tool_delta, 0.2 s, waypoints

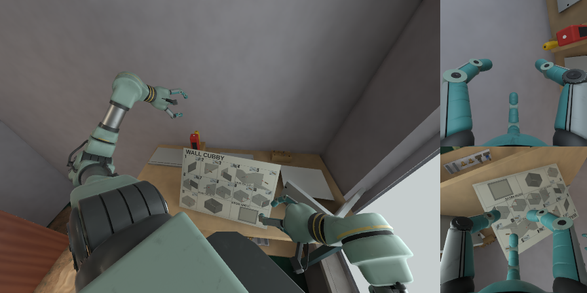R 163 465 203, -35 78 51, -54 -62 58, 50, tips 0 -33 147, 28 17 146, -28 17 146. L -195 307 648, 43 58 69, 17 70 -70, 80, tips 0 48 147, 41 -24 147, -41 -24 147. Base. Head 46 41. Camera 1506, 0 66 75, 100 0 0

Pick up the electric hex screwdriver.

R500500500i500500500m500500500 L444540515487509480499t500500500i500500500m499500500 B500500500
